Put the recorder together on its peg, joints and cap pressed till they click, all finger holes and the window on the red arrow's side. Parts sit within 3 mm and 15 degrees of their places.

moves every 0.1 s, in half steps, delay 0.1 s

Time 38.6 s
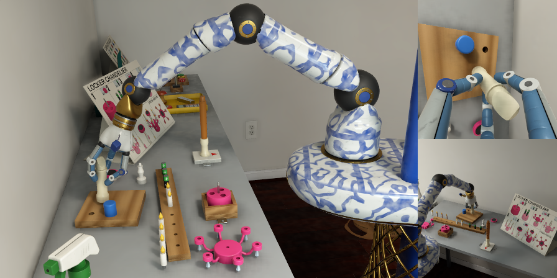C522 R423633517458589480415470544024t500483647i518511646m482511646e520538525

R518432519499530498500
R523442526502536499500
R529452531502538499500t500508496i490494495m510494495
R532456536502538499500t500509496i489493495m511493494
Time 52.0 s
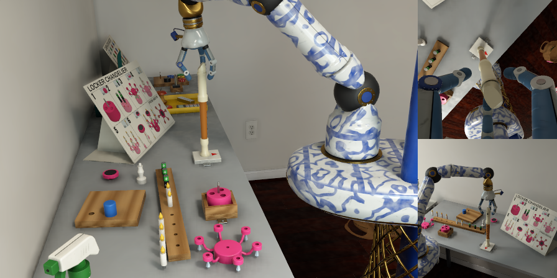C522 R489583597508599510594489531061t500462646i533519647m466520647e534522527

R475434461496502505500
R460472435494502509500
R450508418491504511500e501500463
R446530411491504511500
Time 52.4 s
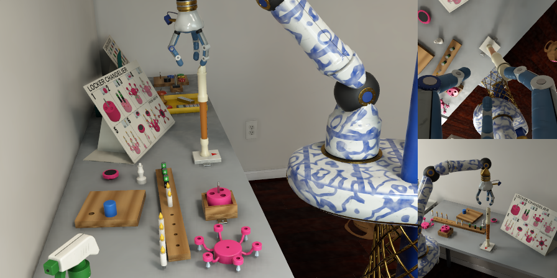C522 R482572587504600507595495530062t500461646i534519647m466520646e537520527

R444538410492504510500
R447540410492504510500
R447540410491504511500
R446540411491504511500
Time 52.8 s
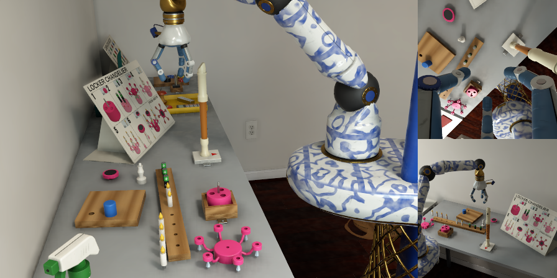C522 R470580568496600501596503527062t500461646i534519647m466520646e536521518

R447540413491504511500
R446542411491504511500
R448542412491504511500
R446542411491504511500e492522467
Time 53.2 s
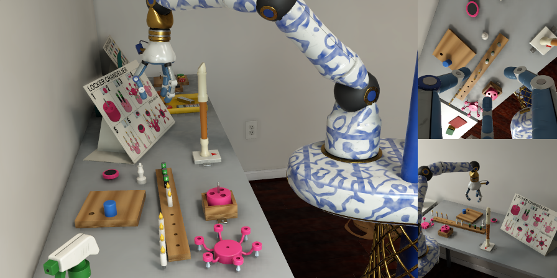C522 R459589549489599495596512524062t500461646i534519647m466520646e535524511

R446542411491504511500e489526466
R447540413491504511500e490526468
R447542413489504512500
R448548415490504514500
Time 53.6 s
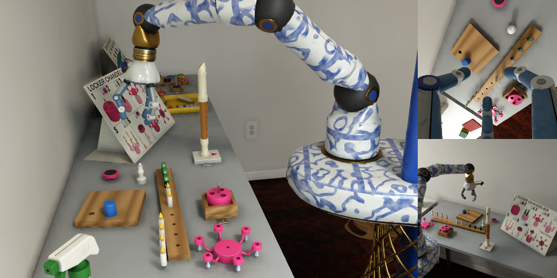C522 R447598530482598489596520520062t500461646i534519647m466520646e533529504

R449552416492504513500
R451562419491502511500
R454572427489502512500
R462584441489504512500
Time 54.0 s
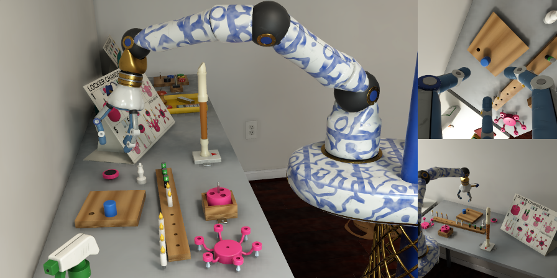C522 R436610512474595483594529516062t500461646i534519647m466520646e530536499

R471590452491504511500e484540480
R481588469492504510500e484538484
R487580482494502509500e486530490
R494558492
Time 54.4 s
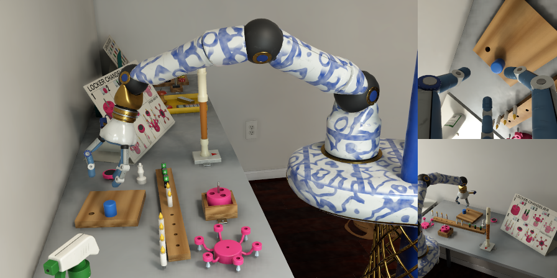C522 R431628503467592478593536511062t500461646i534519647m466520646e526544495

R499540498
R500522500498500501500
hold
hold
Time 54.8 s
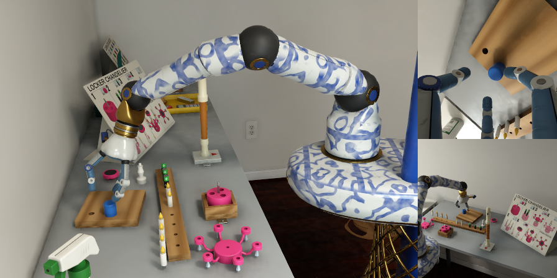C522 R430635502466591477592537511062t500461646i534519647m466520646e524548495

hold
R500510503t500501500i498499500m502499500
R500524503t500504500i495498500m504498500
R500538503
R501544502t500504500i495497500m504498500
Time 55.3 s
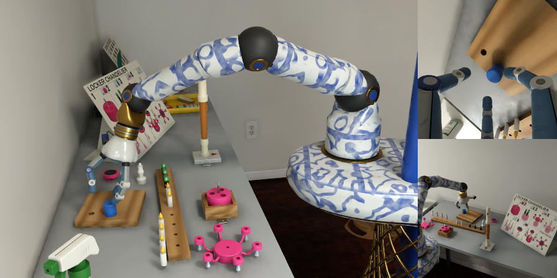C522 R430638502466591477592537511059t500462646i532518647m467519646e523549495

R501540502t500504500i496497500m504498500
R500528500t500504500i496497500m504498500
R500512500t500504500i495497500m504498500
Rt500504500i495498500m504498500
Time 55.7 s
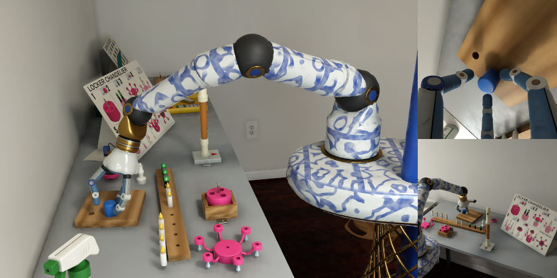C522 R430646502466591477592537511048t500468646i527515647m472516646e521553496

Rt500504500i495498500m504497500
R500500500t500504500i495497500m504497500
Rt500504500i496497500m504497500
Rt500504500i495497500m504498500
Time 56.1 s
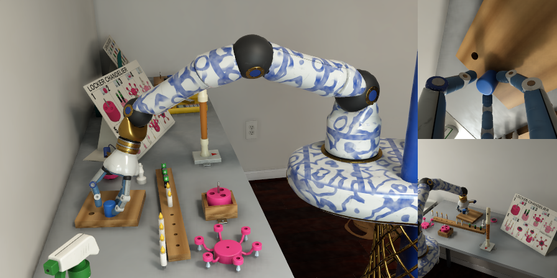C522 R430646502466591477592537511035t500473646i520512647m477513646e521553495

Rt500504500i495497500m504498500
Rt500499500i499499499m501500500
Rt500504498i494496496m506497497
Rt500509497i488494494m512493495
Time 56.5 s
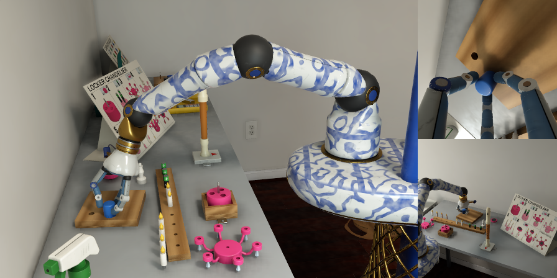C522 R430646502466591477592537511031t500475647i518510647m479512647e521553495

Rt500512495i485492492m515491492
Rm514492493
Rt500508497i488494495m512493495
Rt500505498i491496496m509494496
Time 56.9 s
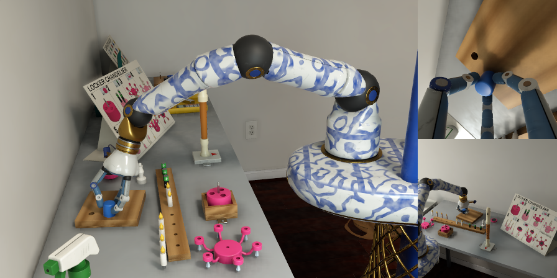C522 R430646502466591477592537511027t500477645i517509646m481511646e521553495

R500496500
R500482500t500506498i490496496
R501464502501502502500
R507438510502506499500e519470492
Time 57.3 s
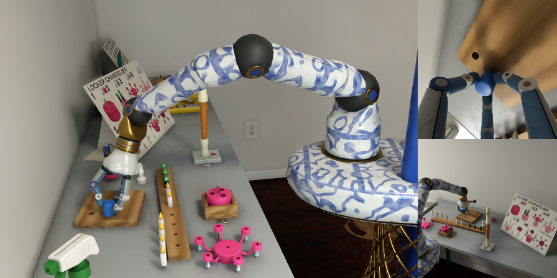C522 R430644502466591477592537511028t500477646i517509646m480511646e522551495

R512416521502510499500e527458493
R523408537502512499500i490495495m510493495e533446499
R535410554500516497500t500508497i488494494m512492494
R543418565502518496500t500510496i487494493m513492493
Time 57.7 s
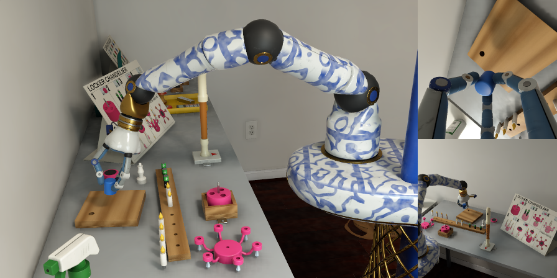C522 R434627508464591481593537504027t500477646i517509646m480511646e529540495

R547424575502520496500i486494493m514492493
R550432579502518496500
R553434583501518494500
R553438583499520496500e531460517
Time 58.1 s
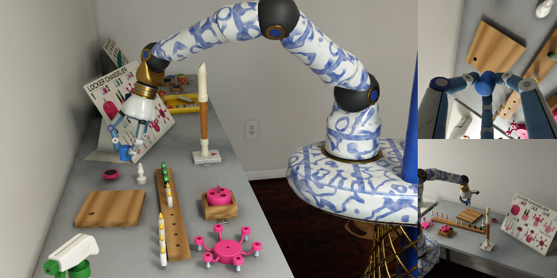C522 R444612524463592486593536492027t500477646i516509646m480511646e537528499

R553440583500520497500
R554440584502518496500
R554440584501518494500
R553440583501520494500
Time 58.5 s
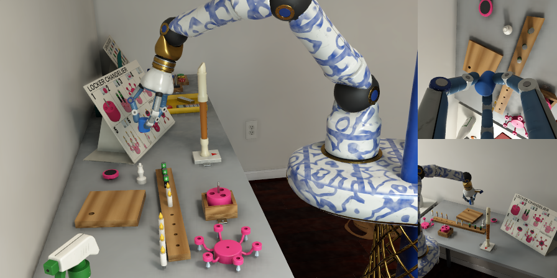C522 R453601539463592490592535480027t500477645i516509646m480511646e542522502

R554440584502520496500
R555438586502518496500e520478522
R554440584499518496500
R553440583499520496500
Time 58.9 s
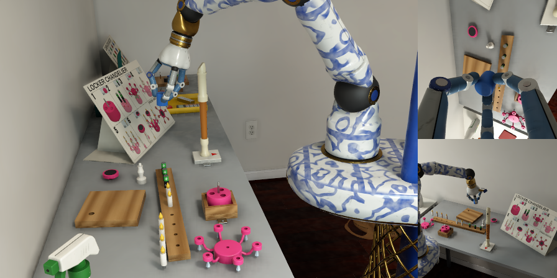C522 R465588557464593496589533468027t500477645i516509646m480511646e548516507

R553440583500520497500
R554440584502518496500
R553440587501518494500
R552444585499518496500
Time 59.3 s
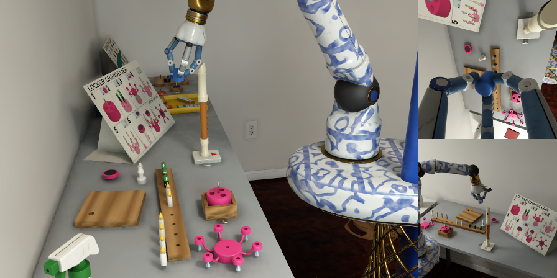C522 R477574577466594501584531455027t500477645i516509646m480511646e551511515

R553450583500518497500
R550462575500514497500t500508497i489495495m511492495
R540478565499510498500t500507498i491496496m509493496
R524502542500506500500t500506498i491497496
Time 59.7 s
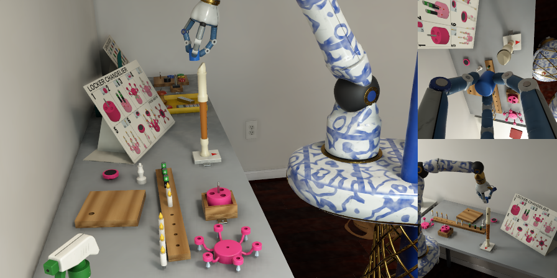C522 R488564594468595504578529445027t500477646i516509646m480511646e551510523

R512516521
R505514504
hold
hold
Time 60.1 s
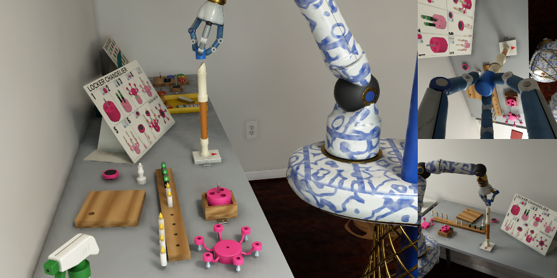C522 R491566598468595505577529444027t500476646i516509646m480510646e551510524

hold
R501510502
R502520503
R503522500t500507497i492496496m510494495e494504495
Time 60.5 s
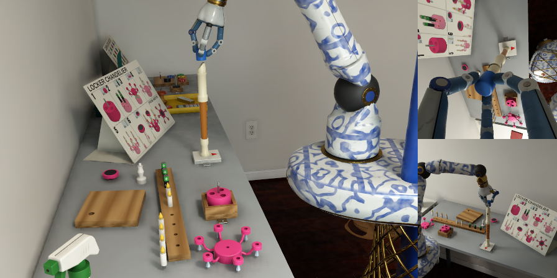C522 R491568598468595505577529444027t500476646i516509646m480510646e551510524

R502518499
R500510500
hold
hold
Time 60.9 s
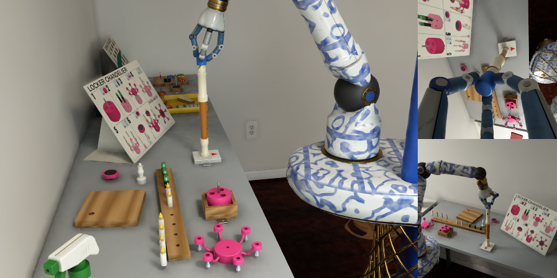C522 R491571598468595505577529444027t500477646i516509646m480511646e550511523

hold
R500508500t500508497i490495495m512493494
R500516500t500511496i487493494m515491493
R500520500i486493493m515491492
R500520500
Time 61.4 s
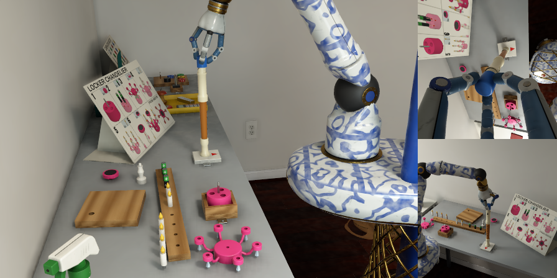C522 R491574598468595505577529444027t500477645i516509646m480511646e549511523

R500522500m515490492
R500522500
R498520501
R500520500t500512495i486493493m516490492
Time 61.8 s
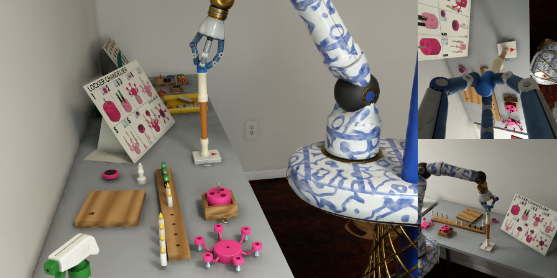C522 R491577598468595505577529444026t500477646i516509646m480510645e549511523

R500518500t500514494i484492492m518490491
Rt500517492i483493491m521490490
R497514500i480490488m522490489
Ri480490489
R497512500t500513495i485493493m517493493
R497506500t500505498i495498498m506498498
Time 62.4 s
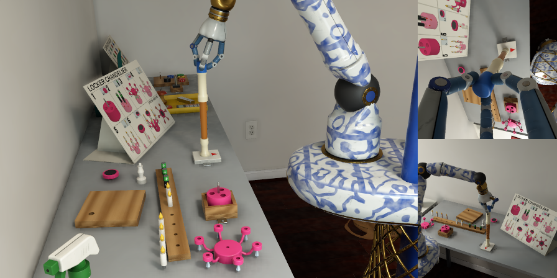C522 R491578598467594505577530444026t500475646i515506644m480508645e549511523

R497500500t500500499i500501500m500501500
R498500501t500499500i501501500m499501500
R498500501t500499500i501501500m499501500
Rt500498500i502501500m499501500
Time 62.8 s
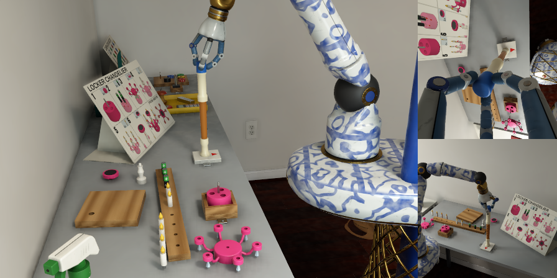C522 R491578598468595505577529444030t500473646i516507645m478509645e549512523

Rt500495500i507505501m496503501
Rt500489500i516510501m490508501
R500490500t500485500i518512501m486511501
R502476499t500486501i516510501m487510501
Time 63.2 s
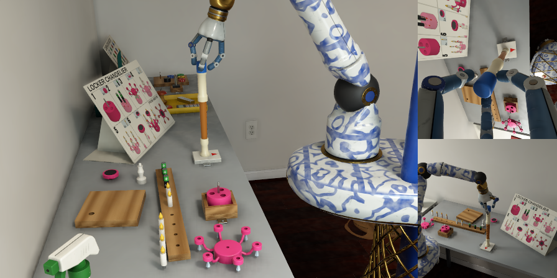C522 R491577598468595505577529444055t500462646i530516646m469517646e549512523

R502456499t500492501i509507501
R502436499t500497500
R516426491i502502500
R531428478
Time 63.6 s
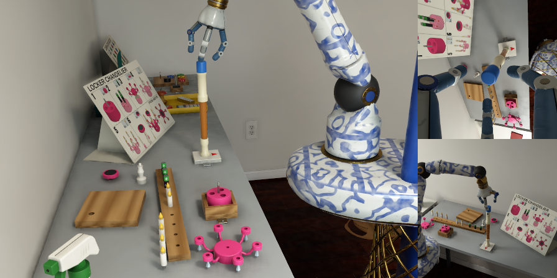C522 R492567598468595505577529444074t500455647i538522647m461522647e551510524

R541442471e547480477
R543464470500500500500e542486473
R534482476
R526490482
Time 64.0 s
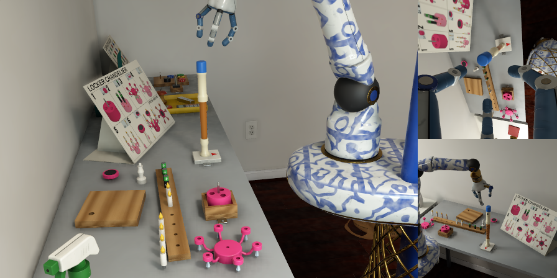C522 R500557592467594506577530444075t500455646i539523646m461522647e560506519

R516496491
hold
hold
hold
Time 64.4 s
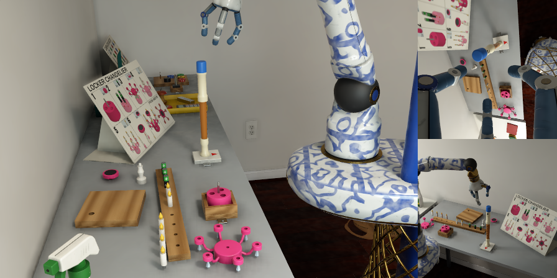C522 R503556590468594505577530444075t500455646i539523646m461522647e563506517

hold
hold
hold
hold
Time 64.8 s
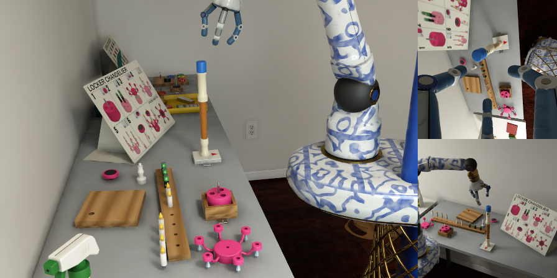C522 R503556591468595505577529444075t500455646i539523646m461522647e563506517

hold
hold
hold
hold
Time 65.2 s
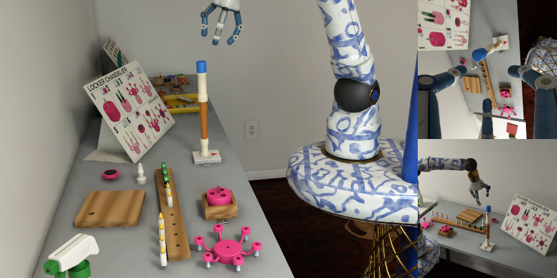C522 R503556591468595505577529444075t500455646i539523646m461522647e563506517

done
